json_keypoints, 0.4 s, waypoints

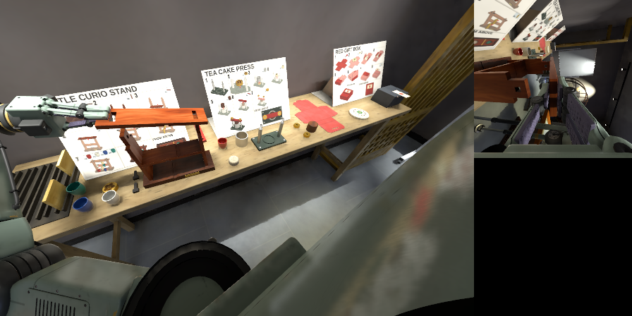R 711 57 1083, -27 -95 -18, -13 -15 98, 12. Base. Camera 221 -43 1328, 54 -36 -76, -55 -83 0
{"arm": {"points": [743.0, 170.3, 1104.7, 712.5, 59.3, 1067.5, 708.6, 54.5, 1098.5]}, "base": [0.0, 0.0, 0.000]}

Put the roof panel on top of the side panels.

{"arm": {"points": [745.1, 173.5, 1059.3, 712.4, 59.1, 1040.9, 711.0, 58.0, 1061.2]}}
